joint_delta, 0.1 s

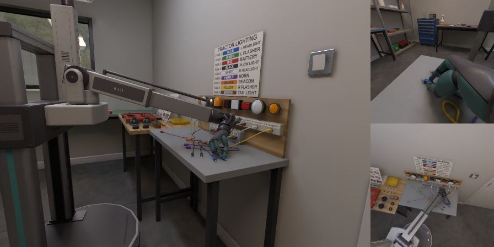R joints 12 75 295 -49 -103 167, 688 -323 797, 6 -63 -78, -97 -22 11, 0, tips 16 41 120, 16 61 122, 6 36 84, -8 30 75, -18 32 68. Torso joints 634. Base. Camera 341 -1054 1074, 22 96 -17, 97 -23 2

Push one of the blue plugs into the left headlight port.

R500499501501501500501t504527485i507468485m500498496r500499496l502500496 B500500500
